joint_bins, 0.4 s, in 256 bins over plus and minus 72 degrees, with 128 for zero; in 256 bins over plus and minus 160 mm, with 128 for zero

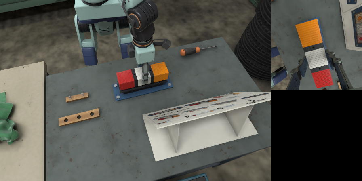R joints 2 35 31 106 -23 47 122, 472 179 108, -1 0 -100, 99 15 -1, 57. Torso joints 374. Camera 908 128 720, -50 2 -86, 10 99 -4

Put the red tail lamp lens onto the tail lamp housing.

125 132 127 123 128 132 129 87 128
